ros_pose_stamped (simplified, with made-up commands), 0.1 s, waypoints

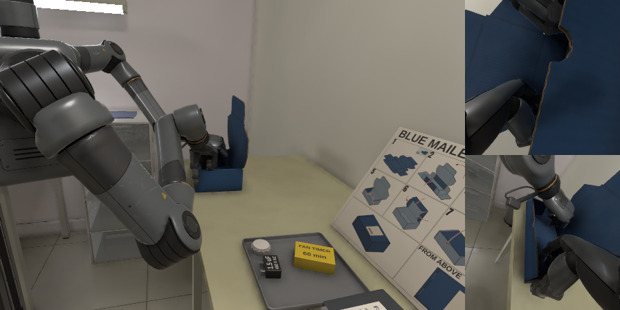R 449 37 46, -4 -8 -100, 80 60 -8, 45, tips 17 15 123, 26 77 125, 6 77 124, -13 39 61. L 603 176 37, 62 18 -76, -58 76 -29, 0, tips 10 -36 107, 24 -47 107, 6 -45 64, -14 -43 57. Base. Camera 75 -711 407, 52 79 -32, 84 -53 4
right_pose: {position: {x: 0.4489, y: 0.0374, z: 0.0459}, orientation: {x: -0.445, y: -0.894, z: 0.044, w: 0.001}}
right_gripper: {position: 0.0446}
right_thumb: {thumb_x: 0.0166, thumb_y: 0.0155, thumb_z: 0.1235}
right_index: {index_x: 0.0263, index_y: 0.0767, index_z: 0.1247}
right_middle: {middle_x: 0.0056, middle_y: 0.0766, middle_z: 0.1241}
right_ring: {ring_x: -0.0131, ring_y: 0.0389, ring_z: 0.0613}
left_pose: {position: {x: 0.6028, y: 0.1755, z: 0.0374}, orientation: {x: -0.346, y: 0.873, z: -0.031, w: 0.341}}
left_gripper: {position: 0.0000}
left_thumb: {thumb_x: 0.0104, thumb_y: -0.0364, thumb_z: 0.1067}
left_index: {index_x: 0.0240, index_y: -0.0471, index_z: 0.1073}
left_middle: {middle_x: 0.0056, middle_y: -0.0449, middle_z: 0.0638}
left_ring: {ring_x: -0.0136, ring_y: -0.0431, ring_z: 0.0567}
base: {forward: 0.0000, left: 0.0000, turn_left: 0.000}

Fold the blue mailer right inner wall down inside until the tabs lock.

right_pose: {position: {x: 0.4492, y: 0.0327, z: 0.0259}, orientation: {x: -0.448, y: -0.892, z: 0.049, w: 0.028}}
right_gripper: {position: 0.0447}
right_thumb: {thumb_x: 0.0168, thumb_y: 0.0164, thumb_z: 0.1234}
right_index: {index_x: 0.0266, index_y: 0.0769, index_z: 0.1247}
right_middle: {middle_x: 0.0056, middle_y: 0.0760, middle_z: 0.1248}
right_ring: {ring_x: -0.0131, ring_y: 0.0429, ring_z: 0.0796}
left_pose: {position: {x: 0.6051, y: 0.1756, z: 0.0331}, orientation: {x: -0.345, y: 0.875, z: -0.026, w: 0.339}}
left_thumb: {thumb_x: 0.0205, thumb_y: -0.0554, thumb_z: 0.0968}
left_index: {index_x: 0.0230, index_y: -0.0294, index_z: 0.0901}
left_middle: {middle_x: 0.0056, middle_y: -0.0450, middle_z: 0.0638}
left_ring: {ring_x: -0.0135, ring_y: -0.0432, ring_z: 0.0567}
base: {forward: 0.0000, left: 0.0000, turn_left: 0.001}
